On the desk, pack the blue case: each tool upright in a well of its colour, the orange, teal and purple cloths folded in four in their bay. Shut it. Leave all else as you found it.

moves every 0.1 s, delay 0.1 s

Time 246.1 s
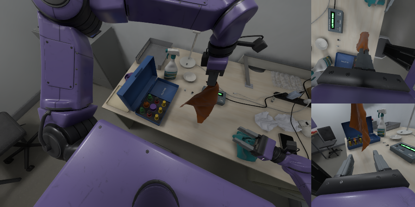C563 R601633277424518563564500577059e614594169 L556584315524597489460500408002e460525317 E525562

hold
hold
hold
hold
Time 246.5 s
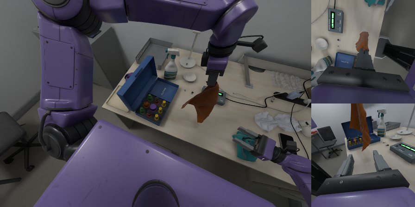C563 R601633277424518563564500577059e614594169 L556584315524597489460500408002e460525317 E525562

hold
hold
hold
hold
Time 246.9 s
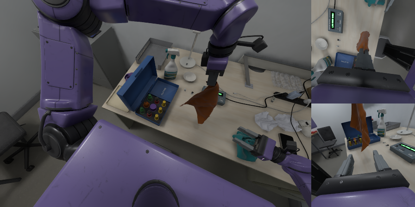C563 R601633277424518563564500577059e614594169 L556584315524597489460500408002e460525317 E525562

hold
hold
hold
hold
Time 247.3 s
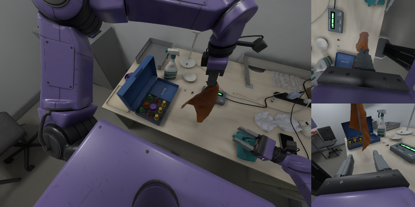C563 R601633277424518563564500577059e614594169 L556584315524597489460500408002e460525317 E525562

hold
hold
hold
hold
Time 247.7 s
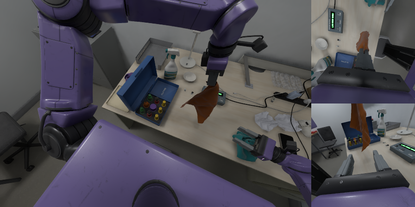C563 R601633277424518563564500577059e614594169 L556584315524597489460500408002e460525317 E525562

hold
hold
hold
hold
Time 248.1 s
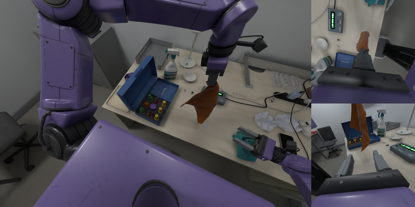C563 R601633277424518563564500577059e614594169 L556584315524597489460500408002e460525317 E525562

hold
hold
hold
L500500499500499500500
L500500499500496500500
